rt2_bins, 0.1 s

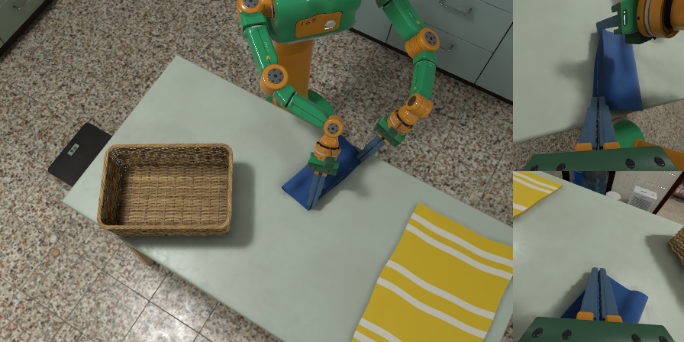R 581 -131 828, 62 -39 -68, -45 -89 10, 3. L 478 51 823, 15 -62 -77, -77 -57 31, 2. Camera 1056 -362 2274, -39 6 -92, 23 97 -3

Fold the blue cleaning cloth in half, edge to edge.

0 128 128 128 128 128 128 202 129 128 128 128 128 128 211
